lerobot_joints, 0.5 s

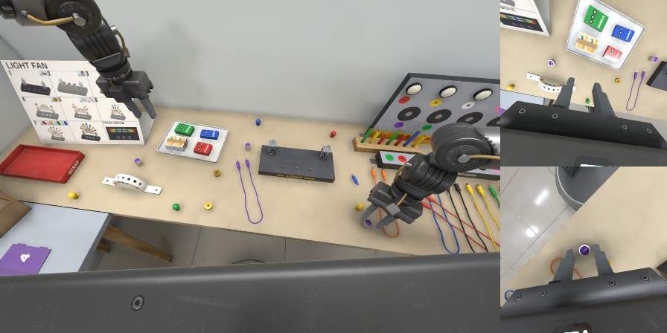R joints 91 69 -122 129 -63 -3 6, 288 -379 51, -20 17 -97, 64 77 0, 35. L joints 117 31 -124 92 -66 22 142, 575 283 234, 2 -5 -100, -12 -99 5, 35. Torso joints 758. Base. Camera 120 -4 640, 54 -2 -84, -4 -100 0
{"right_j1.pos": 91.1, "right_j2.pos": 68.6, "right_j3.pos": -122.2, "right_j4.pos": 128.6, "right_j5.pos": -63.1, "right_j6.pos": -3.4, "right_j7.pos": 5.6, "right_grip.pos": 32, "left_j1.pos": 116.6, "left_j2.pos": 31.3, "left_j3.pos": -124.5, "left_j4.pos": 92.1, "left_j5.pos": -66.1, "left_j6.pos": 22.3, "left_j7.pos": 142.2, "left_grip.pos": 32, "t1.pos": 758.4, "forward.pos": 0.0, "left.pos": 0.0, "turn_left.pos": 0.0}

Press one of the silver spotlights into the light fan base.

{"right_j1.pos": 91.3, "right_j2.pos": 68.7, "right_j3.pos": -122.2, "right_j4.pos": 128.8, "right_j5.pos": -63.2, "right_j6.pos": -3.5, "right_j7.pos": 5.5, "right_grip.pos": 32, "left_j1.pos": 105.3, "left_j2.pos": 50.6, "left_j3.pos": -124.5, "left_j4.pos": 92.2, "left_j5.pos": -50.7, "left_j6.pos": 17.2, "left_j7.pos": 91.8, "left_grip.pos": 32, "t1.pos": 758.0, "forward.pos": 0.0, "left.pos": 0.0, "turn_left.pos": 0.0}
